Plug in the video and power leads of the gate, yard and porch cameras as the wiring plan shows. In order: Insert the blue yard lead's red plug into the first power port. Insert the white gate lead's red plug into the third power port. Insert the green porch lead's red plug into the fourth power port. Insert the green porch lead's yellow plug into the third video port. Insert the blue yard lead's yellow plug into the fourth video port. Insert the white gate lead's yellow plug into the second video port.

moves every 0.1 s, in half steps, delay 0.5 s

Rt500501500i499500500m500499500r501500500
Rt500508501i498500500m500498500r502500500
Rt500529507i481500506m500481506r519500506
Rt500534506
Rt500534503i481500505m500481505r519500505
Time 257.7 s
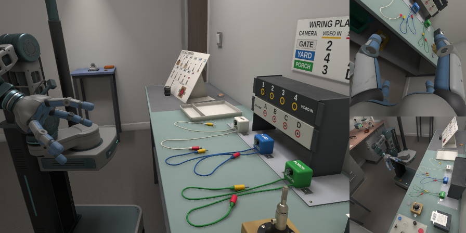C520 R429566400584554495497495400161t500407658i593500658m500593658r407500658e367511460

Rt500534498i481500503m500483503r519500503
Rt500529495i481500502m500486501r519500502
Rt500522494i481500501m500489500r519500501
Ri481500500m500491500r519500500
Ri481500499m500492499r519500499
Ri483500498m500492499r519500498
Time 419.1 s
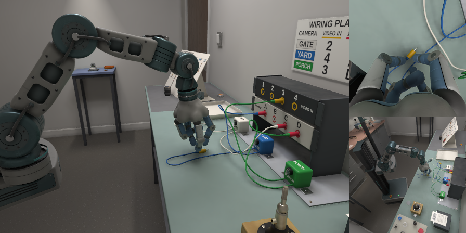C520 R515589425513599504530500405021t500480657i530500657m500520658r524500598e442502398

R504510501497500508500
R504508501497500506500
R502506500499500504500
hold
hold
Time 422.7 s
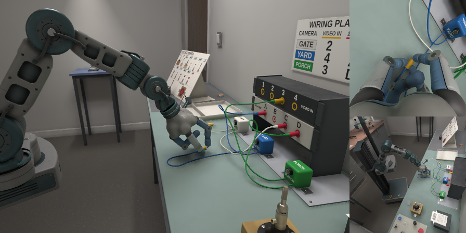C520 R518594428555582513523500403009t500487658i531500657m500515660r524500598e429500394

Rt500505500
Rt500503500
hold
Rt500502498i496500501
Rt500500498
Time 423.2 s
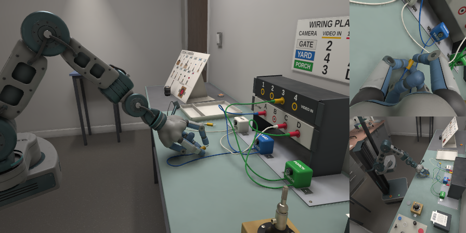C520 R518595428574565514519500402008t500489657i531500657m500516661r524500598e425501396

Rt500497499
Rt500497499i496500501
Rt500500498i496500500
Rt500503498i495500500
Rt500507498i495500499
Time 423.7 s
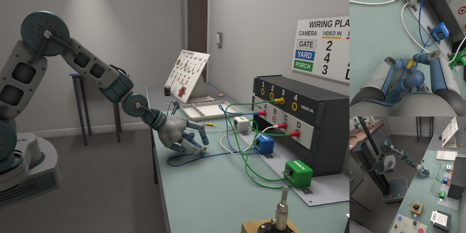C520 R518595428574565514519500402009t500489659i530500657m500516661r524500598e425501396

Rt500505500
Rt500505500
Rt500505500m500495498
Rt500506499
Rt500506498
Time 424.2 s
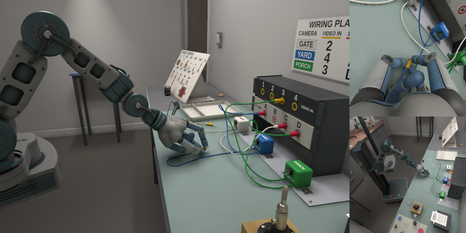C520 R518595428574566514519500402010t500486657i523500658m500514660r524500598e425501396

Rt500507496m500495498
R502500500t500504497
R502494500t500500498
R502484498
R500468500
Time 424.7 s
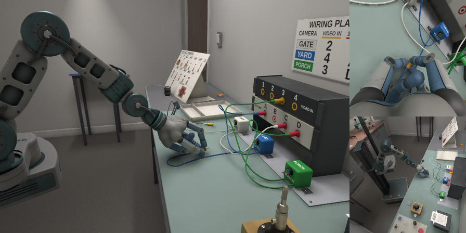C520 R518595428574566514519500402008t500488659i521500658m500515661r524500598e425501396

R500458500t500502499
R500470500t500504499
Rt500506498
Rt500507498
Rt500507497
